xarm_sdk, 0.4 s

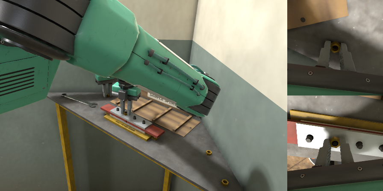R 523 27 911, -1 0 -100, 32 -95 -1, 18. L 641 274 865, 0 -1 -100, -92 39 0, 18. Base. Camera -83 -532 1403, 71 55 -45, 63 -78 4
right.set_servo_cartesian([522.6, 27.5, 911.0, -179.7, 0.2, 18.6])
right.set_gripper_position(142)
left.set_servo_cartesian([641.4, 274.3, 865.2, -179.9, -0.3, -112.8])
left.set_gripper_position(142)
base.move(0.0, 0.0, 0.0)

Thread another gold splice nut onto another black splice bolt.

right.set_servo_cartesian([522.8, 26.8, 911.2, -180.1, 0.0, -33.2])
right.set_gripper_position(112)
left.set_servo_cartesian([641.4, 274.1, 864.8, -179.9, -0.3, -112.8])
left.set_gripper_position(112)
base.move(0.0, -0.1, 0.0)
